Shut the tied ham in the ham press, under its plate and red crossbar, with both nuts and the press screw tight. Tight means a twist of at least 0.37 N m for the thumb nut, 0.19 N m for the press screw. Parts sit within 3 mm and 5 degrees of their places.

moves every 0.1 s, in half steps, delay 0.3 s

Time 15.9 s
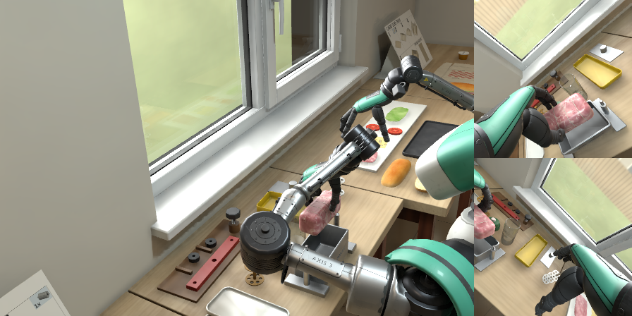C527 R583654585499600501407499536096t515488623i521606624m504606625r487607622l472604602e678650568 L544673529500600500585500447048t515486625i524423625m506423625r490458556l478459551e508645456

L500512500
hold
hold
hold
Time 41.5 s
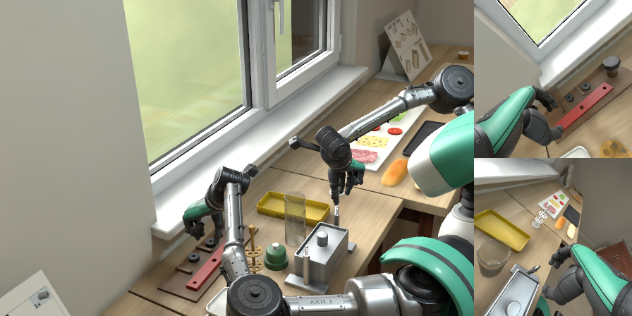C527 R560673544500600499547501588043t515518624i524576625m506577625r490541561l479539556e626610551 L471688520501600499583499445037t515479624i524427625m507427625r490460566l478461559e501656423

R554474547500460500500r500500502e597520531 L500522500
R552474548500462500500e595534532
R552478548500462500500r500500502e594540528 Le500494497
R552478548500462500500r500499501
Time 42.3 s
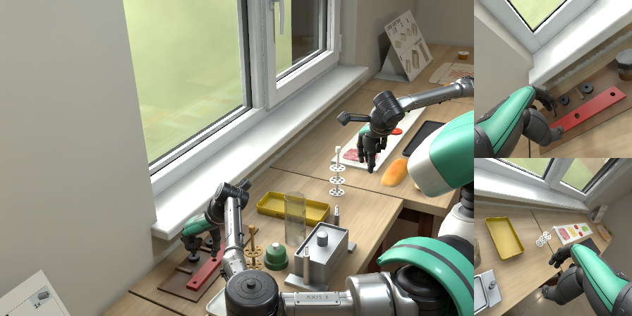C527 R581662564500600499493501600044t515518624i523576625m506577625r490541566l478539559e665618564 L468702526500600500589500455039t515481624i524426625m507426625r490460566l478461560e501660430

R552488548500462500500
R552488548500462500500
R552494548500462500500
R551498547501462502500
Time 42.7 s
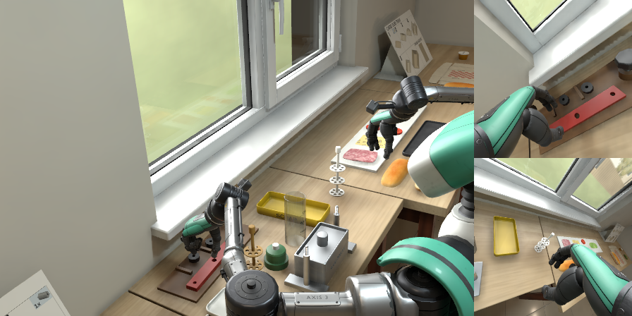C527 R592659575500600500466500594044t515518624i523576625m506577625r490540566l478539560e682633567 L468702526500600500589500455039t515481624i524426625m507426625r490460566l478461560e500660430

R545504541500466500500
R537512535500472500500
R525518524502482499500
R514520512503490500500
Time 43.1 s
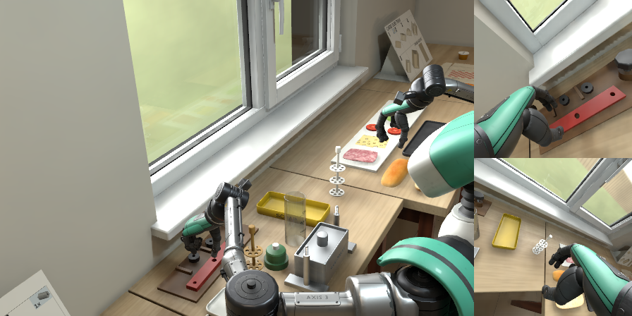C527 R603657585500600500442500582044t515518624i523576625m506577625r490540566l478539560e695646565 L468702526500600500589500455039t515481624i524426625m507426625r490460566l478461560e500660430

R505514504500496500500
hold
hold
hold
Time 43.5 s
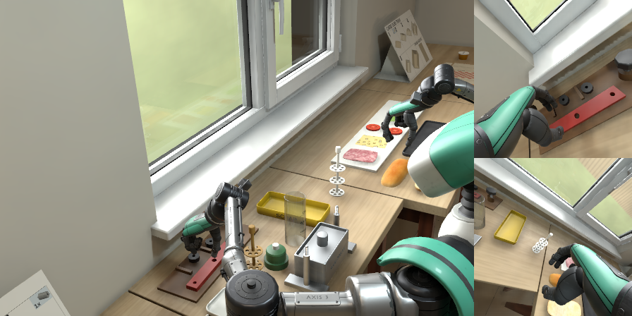C527 R609661590501600500431500572044t515518624i523576625m506577625r490540566l478539560e700653562 L468702526500600500589500455039t515481624i524426625m507426625r490460566l478461560e500660430

L500522497
L502544496
L501554494500502500500
L500546497
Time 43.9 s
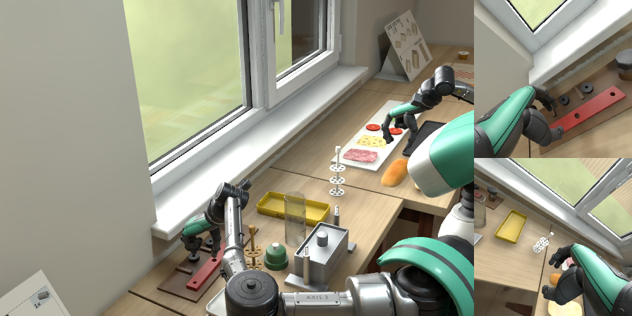C527 R609662591501600500431501572044t515518624i523576625m506577625r490540566l478539560e700653562 L468702526500600500589500455039t515481624i524426625m507426625r490460566l478461560e500660430

L500536497
L502526499
hold
L500504500
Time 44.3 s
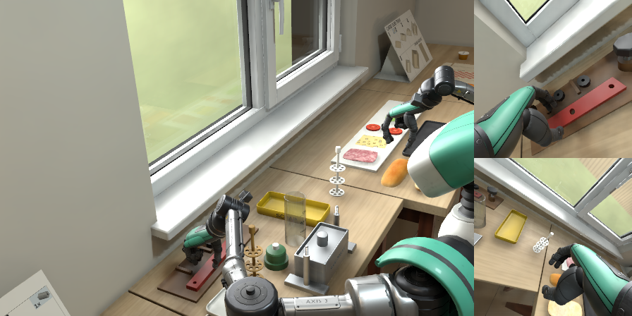C527 R609662590501600500431501572044t515518624i523576625m506577625r490540566l478539560e700653562 L468711525500600500589500454039t515481624i524426625m507426625r490460566l478461560e501664428

hold
hold
hold
L502502499
L502504499
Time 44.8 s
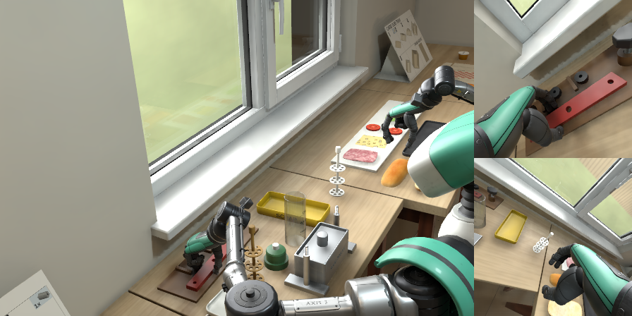C527 R609662590500600500431501572044t515518624i523576625m506577625r490540566l478539560e700653562 L469715525500600500589500454039t515481624i524426625m507426625r490460566l478461560e501665428

L500506500
L500500500
hold
Li500499500
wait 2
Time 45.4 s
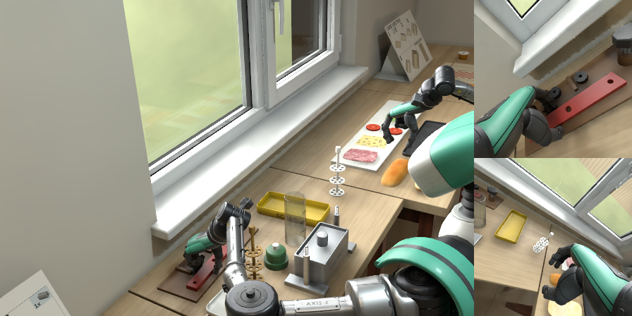C527 R609661590500600500431501572044t515518624i523576625m506577625r490540566l478539560e700653562 L469715525500600500589500454040t515481624i524426625m507426625r490460566l478461560e501665428

hold
L500498500t500495500i500505500m500505500
L500496500t500489500i500511500m500511500
Lt500489500i500511500m500512500
Lt500502500i500511500m500510500
Lt501487496i499504498m499505497r500500498l501500499
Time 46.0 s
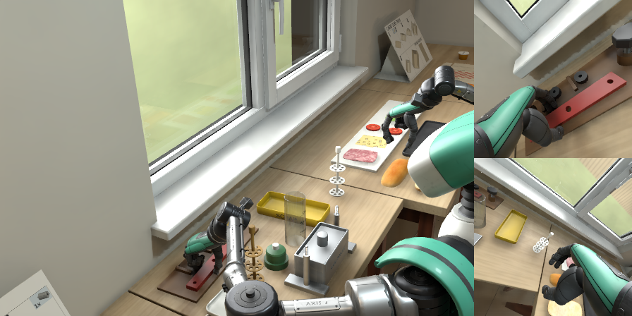C527 R609662590500600500431501572044t515518624i523576625m506577625r490540566l478539560e700653562 L469715525500600500589500454040t515481624i524426625m507426625r490460566l478461560e501665428

Lt503470489i498510496m499510494r500500497l501500497
Lt504455481i498514494m499513492
Lt504460483i498516494m499516492r500500497
Lt505461483i498520493m499520491r500500497l501500498
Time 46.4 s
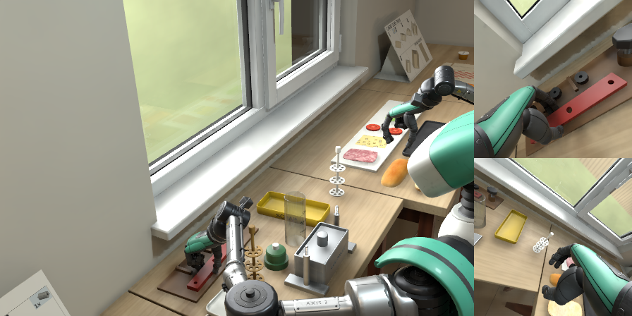C527 R609662591501600500431501572044t515518624i523576625m506577625r490540566l478539560e700653562 L469714525500600500589500454028t516479625i524436626m507436626r490460566l479461560e501665428

L499494498i497521493m499521491l501500498
L499476498r500500497l500500498
L502452499r500500497l500500498
L504426499
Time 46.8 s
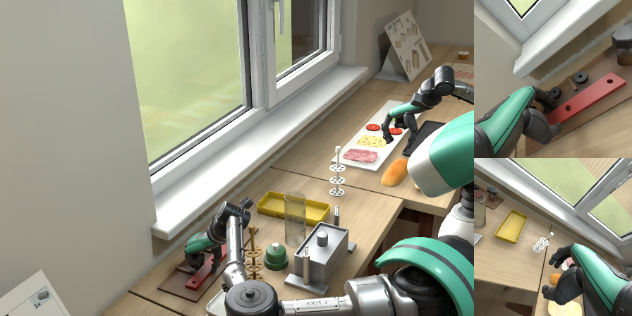C527 R609662591501600500431501572044t515518624i523576625m506577625r490540566l478539560e700653562 L469715525500600500589500454026t515473624i524433625m506433625r490460562l479461557e501665428

L510404500r500499497l500499498
L522390499
L533386498e501458509
L549392496r499499499l500499498e503456510
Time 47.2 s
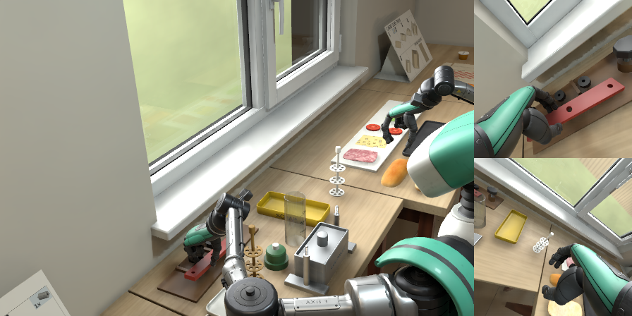C527 R609662591501600500431501572044t515518624i523576625m506577625r490540566l478539560e700653562 L469706525500600500589500454026t515474624i523433625m507433625r490460559l479461554e500663428

L562400497498502501500e504460512
L575410495e504466512
L587420494500502500500r500499499e505466514
L599434493e505470514
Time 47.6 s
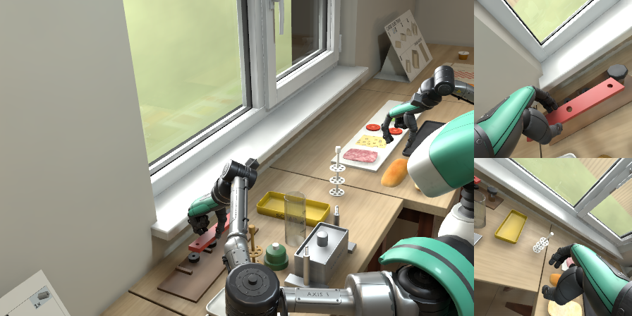C527 R609661591501600500431501572044t515518624i523576625m506577625r490540566l478539560e700653562 L475684525500600500589500454026t515474624i523433625m507433625r490459557l479459552e501655429

L606444492500504500500e506472518
L611460493499504498500e507474527
L614470494e508472529
Re502500499 L617484491499502498500e513458525
